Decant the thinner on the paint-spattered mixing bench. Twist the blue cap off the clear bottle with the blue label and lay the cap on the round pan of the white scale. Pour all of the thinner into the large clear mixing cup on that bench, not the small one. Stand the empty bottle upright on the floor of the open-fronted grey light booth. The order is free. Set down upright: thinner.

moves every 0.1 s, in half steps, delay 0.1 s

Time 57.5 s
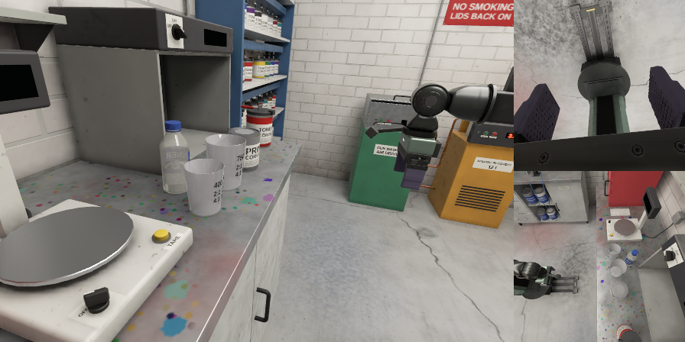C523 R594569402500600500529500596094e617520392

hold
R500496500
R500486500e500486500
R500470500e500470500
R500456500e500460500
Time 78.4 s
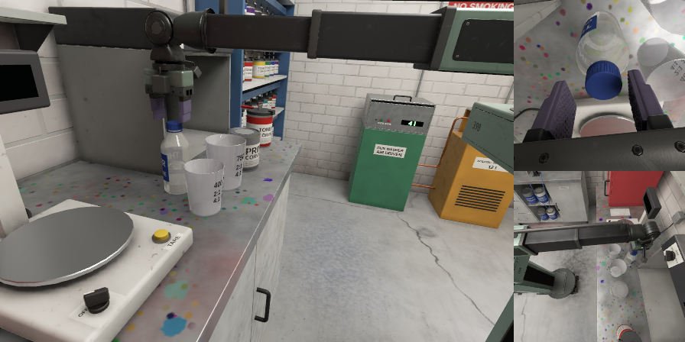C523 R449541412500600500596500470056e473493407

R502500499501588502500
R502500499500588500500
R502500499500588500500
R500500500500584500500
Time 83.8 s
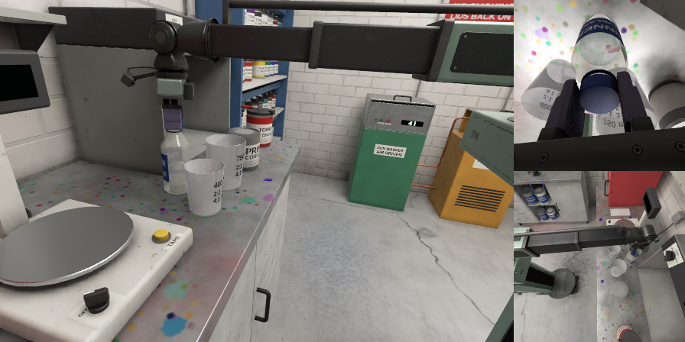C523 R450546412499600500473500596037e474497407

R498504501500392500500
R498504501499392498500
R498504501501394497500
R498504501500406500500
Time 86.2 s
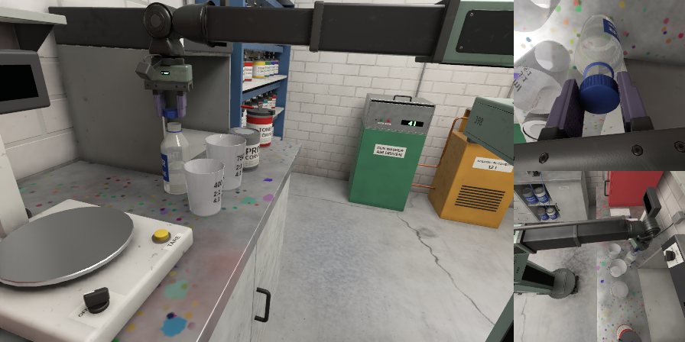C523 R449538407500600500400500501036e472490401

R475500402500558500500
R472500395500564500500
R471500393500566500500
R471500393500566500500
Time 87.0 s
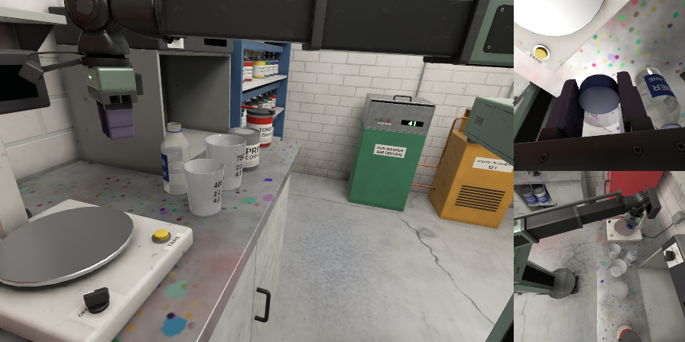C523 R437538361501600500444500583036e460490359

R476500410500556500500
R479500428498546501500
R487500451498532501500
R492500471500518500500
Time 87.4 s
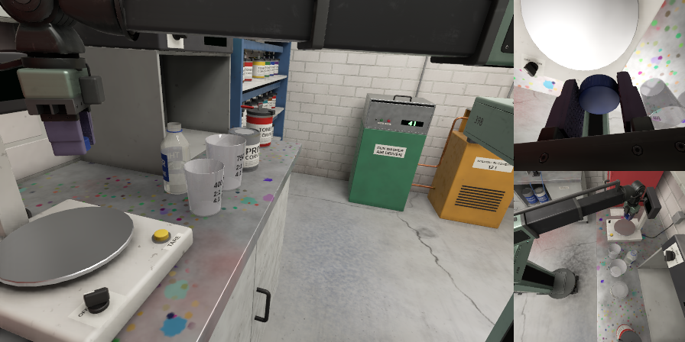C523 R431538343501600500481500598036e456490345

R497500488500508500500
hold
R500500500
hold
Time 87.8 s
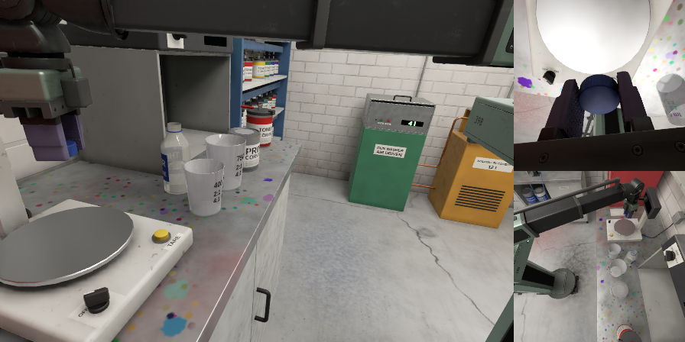C523 R431538340501600500486500599036e455490344

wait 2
R500502500
R500512500e502512499
R500526500e502526499
R500540500e502536499
R500550500e502542499
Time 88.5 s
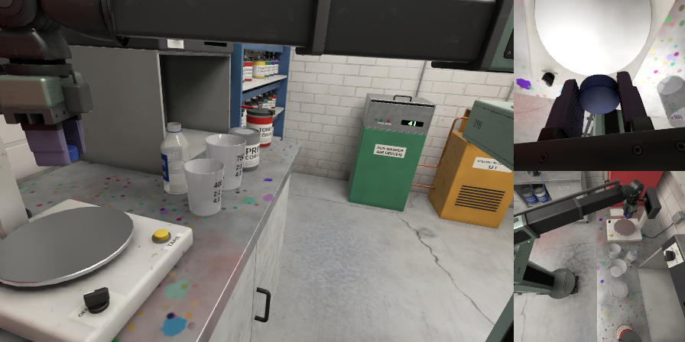C523 R431542340501600500486500599036e455495344

R500558500e502544499
R500554500e502542499
R500556500e502542499
R500556500e502542499
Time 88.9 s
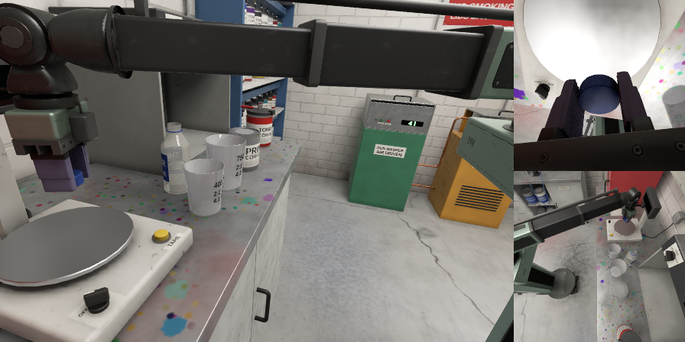C523 R431551340501600500486500599036e455502344

R500556500e502542499
R500556500e502542499
R500556500e502542499
R500554500e502542499
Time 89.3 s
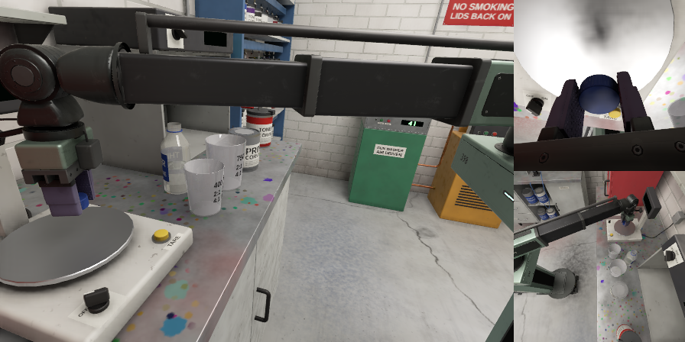C523 R431562340501600500486500599036e455515344

R500552500e502542499
R500546500e502542499
R500532500e500532500
R500514500e502514499
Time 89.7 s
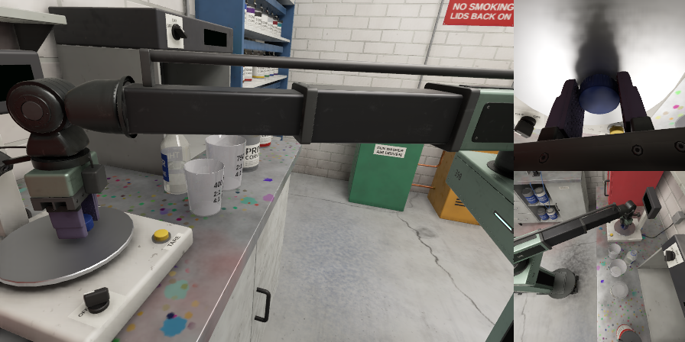C523 R431572340501600500486500599036e455524344

hold
hold
R500500500500500500523
hold
hold
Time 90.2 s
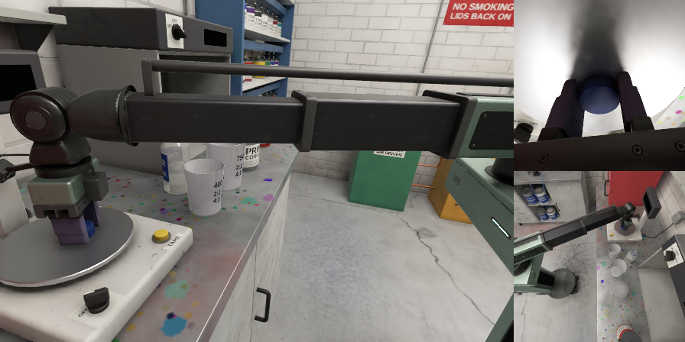C523 R431573340500600500486500599036e455524344

hold
hold
hold
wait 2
R500500500499500507535
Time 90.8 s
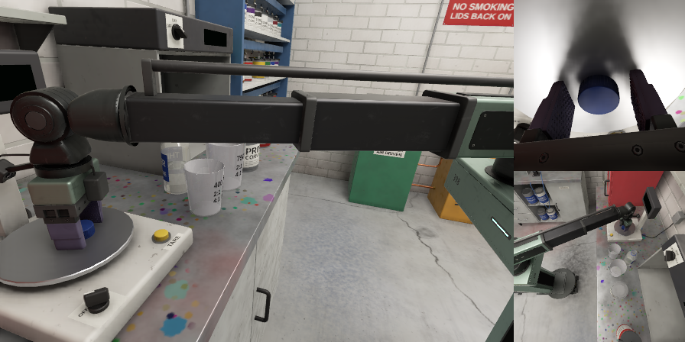C523 R431573340500600500486500599059e455524344

R500500500497500514500
R502496499497500525500
R504492500496502538500
R510482504496506547500
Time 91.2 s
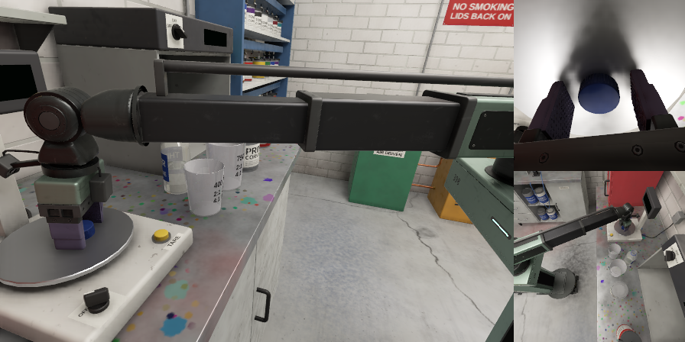C523 R431572341485599498486500599074e465524345

R515474509495512552500
R523466525500520552500
R531462539504528548500
R534462557508538542500
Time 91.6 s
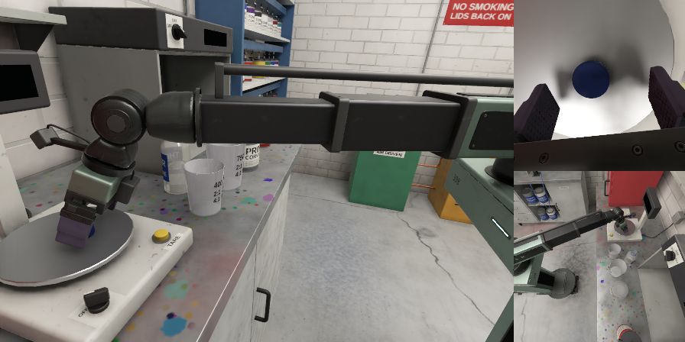C523 R435566344450587501499498600094e487524347

R533464575512546534500
R529468587515550526500
R523470594515552522500
R520472598516554517500
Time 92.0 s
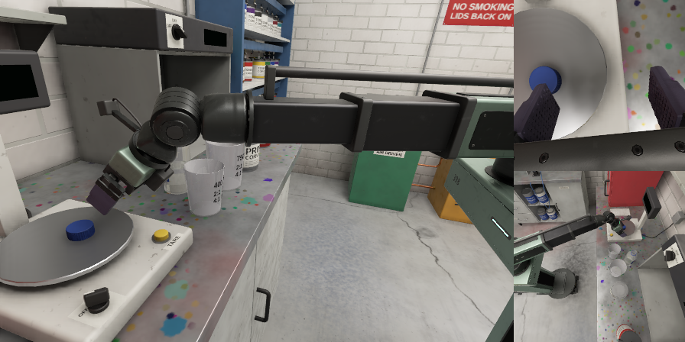C523 R442559361437572529534492594094e498524351

R521472599515556515500
R522474595512554514500
R521478589510550513500
R516486567506540508500
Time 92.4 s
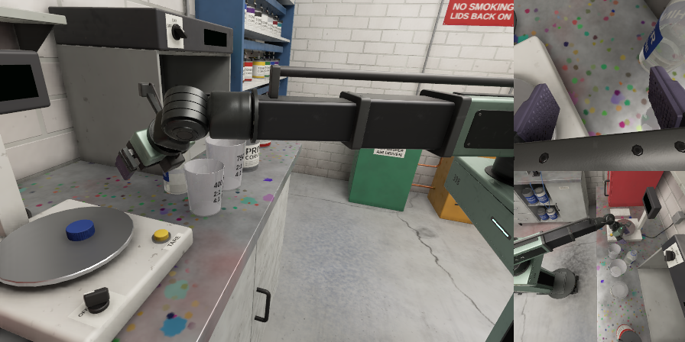C523 R446554380445562556565490575094e497524355

R513492542504526505500
R506496521503514501500
hold
hold
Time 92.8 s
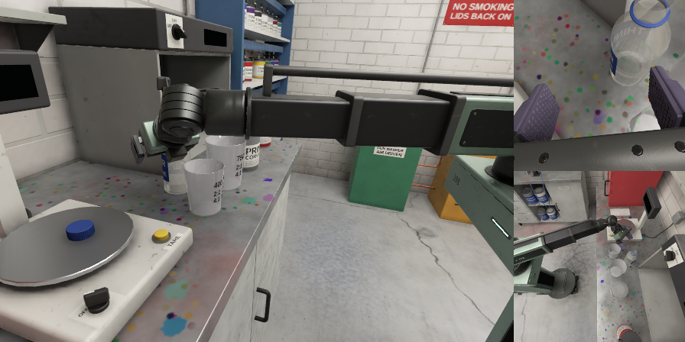C523 R449552390456558569580491559094e495524359

hold
R505498511501506502500
R507498527500516504500
R511498547499526507500
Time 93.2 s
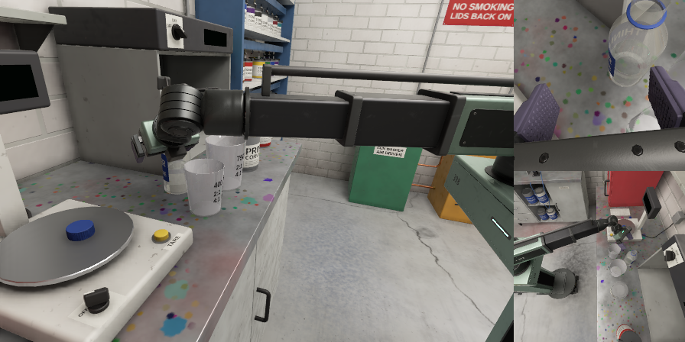C523 R449552392458557570583492556094e494524360

R510498561497532508500
R506500562497530508500
R500500558498526505500
R498500544497518503500
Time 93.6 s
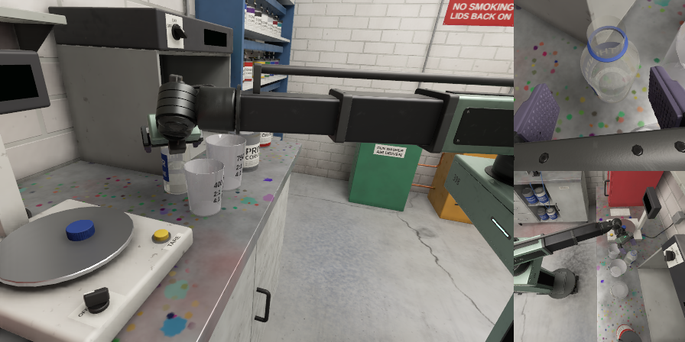C523 R451552403469557576592498539094e491524366

R497500525499512503500
R500500511
hold
R500500500
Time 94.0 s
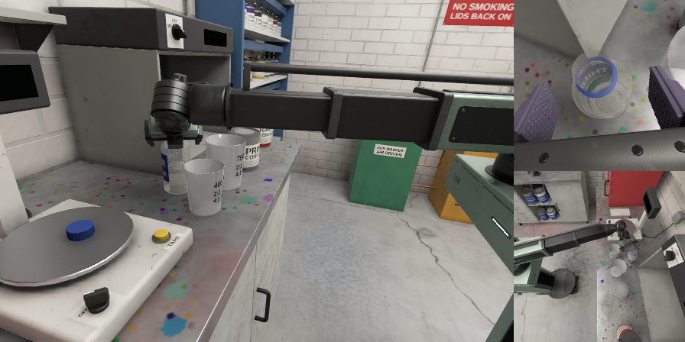C523 R450552410476557579596500529094e487524371

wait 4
R499500498
hold
hold
hold
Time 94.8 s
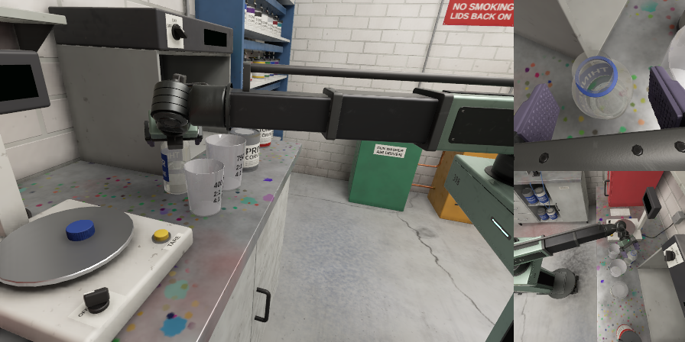C523 R450552410476557579596500529094e487524371

R500504500
R500518500e501518502
R500534500e501534502
R500544500e501542502
R500540500e501540502
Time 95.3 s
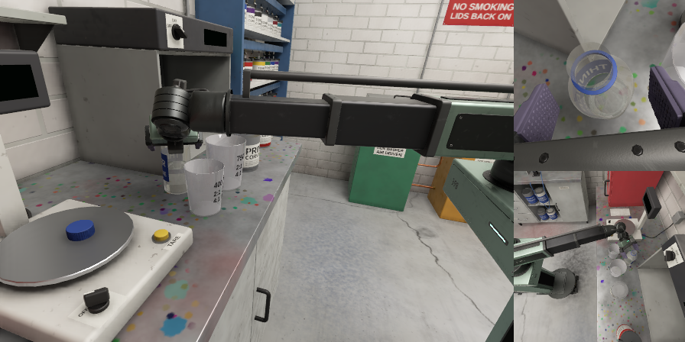C523 R450556410476557579596500529094e487528371

R500528500e500528500
hold
hold
hold
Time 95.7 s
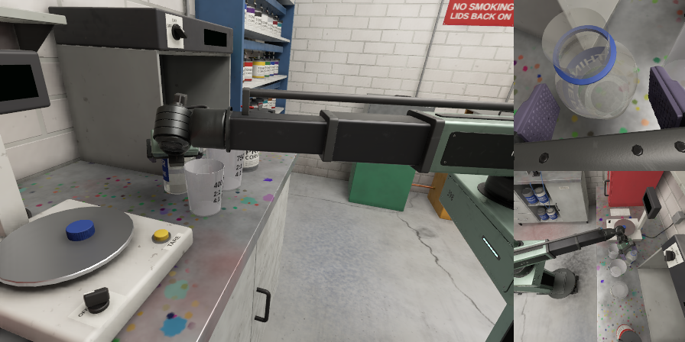C523 R450562410476557579596500529094e487534371

hold
R497500510
R495500519498500501460
R494502518498500501460
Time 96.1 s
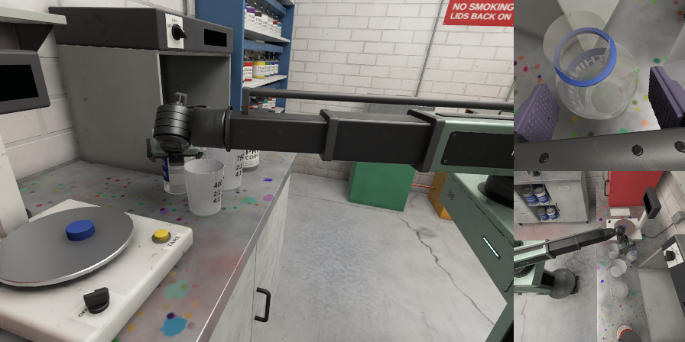C523 R450562411476557578596500529094e486534373

R496500512500500500460
hold
R501500502500500500460
R500500500500500500460
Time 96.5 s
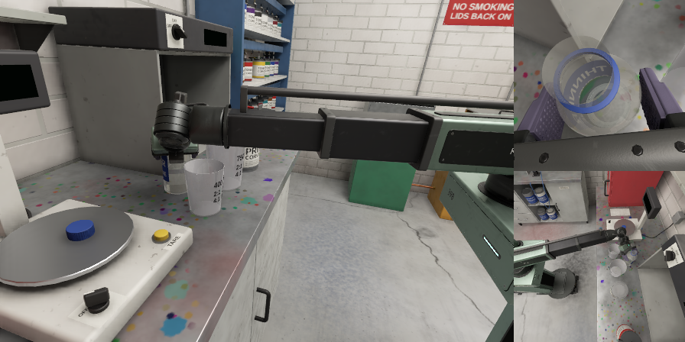C523 R449562413476558578596500529071e486534374

R500500500500500500490
R500500500500500500490
R500500500500500500490
hold
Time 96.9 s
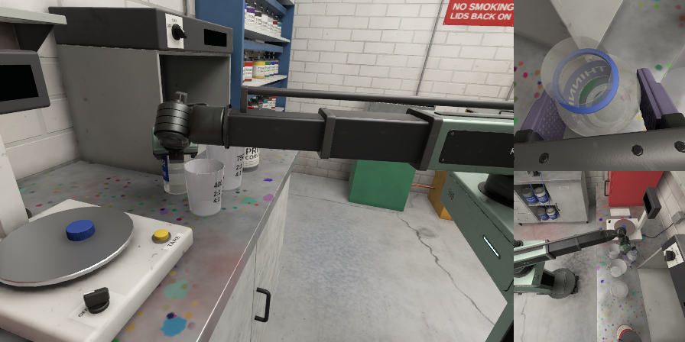C523 R449562413476558578596500529071e486534374

hold
hold
hold
R500496500
R500484500e500484500
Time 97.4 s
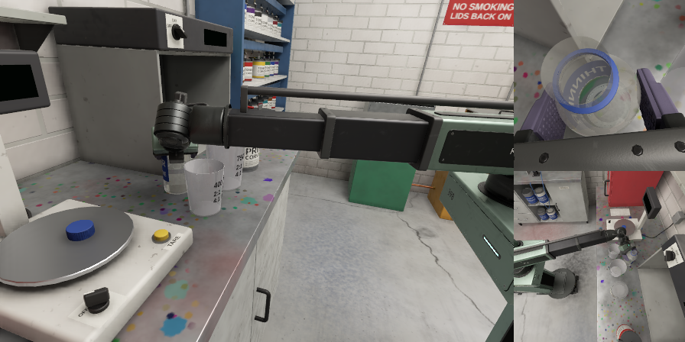C523 R449562413476558578596500529071e486534374

R500468500e500470500
R500462500e500464500
R502470499e501472497
R502486499
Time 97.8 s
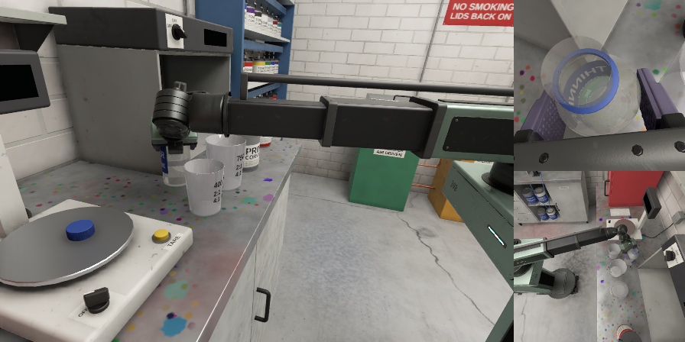C523 R449555413476558578596500529071e486527374

hold
hold
hold
R499498498501500502500
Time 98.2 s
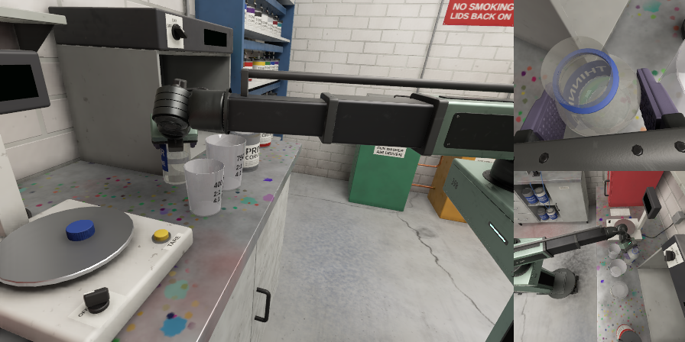C523 R449555413476558578596500529071e486527374

R497498497500500504500
R495500493497498508500
R493502488495496513500
R493500483491494521500
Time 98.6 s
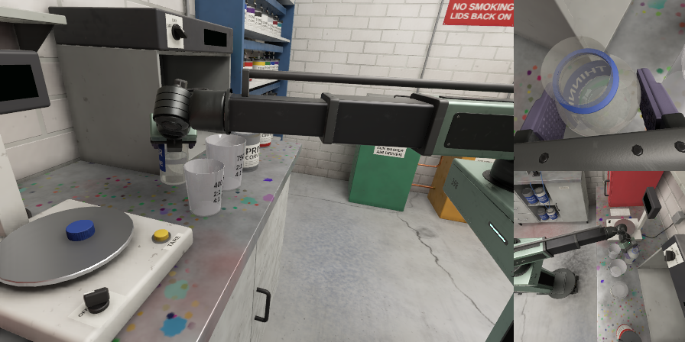C523 R448555412472558577595505530071e487527374

R494498481488488529500
R498496479486486534500
R503492481484484535500
R507490484482482535500
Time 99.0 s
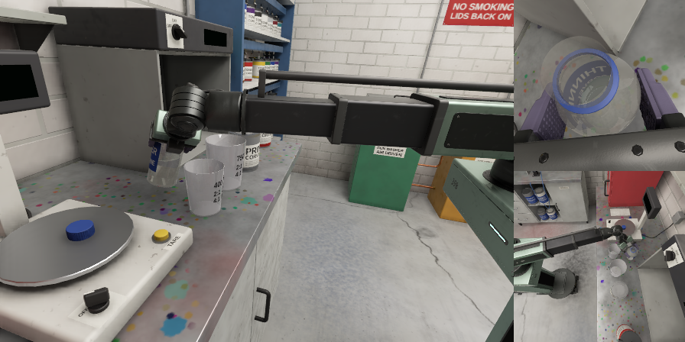C523 R447554407450556566587533537071e497527374

R513486488481480534500
R519482492481480534500
R525480498481480532500
R531478502479480532500
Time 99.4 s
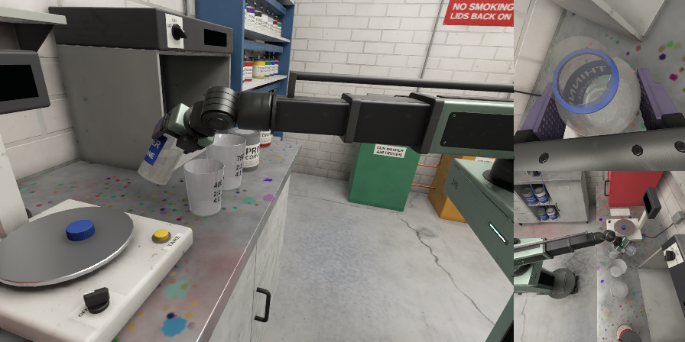C523 R451551406428549548569559542071e511527380

R534476503474482532500
R535478505471486529500
R530480505468490526500
R527482502464494523500
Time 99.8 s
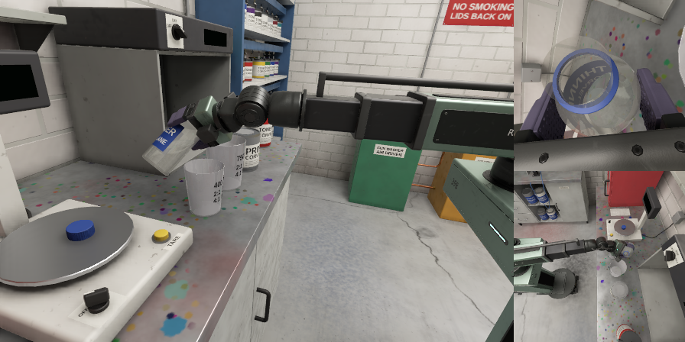C523 R458546406413540529548581532071e525527388

R522486502463498520500
R520488501462500518500
R515490500465500514500
R511492500470498510500
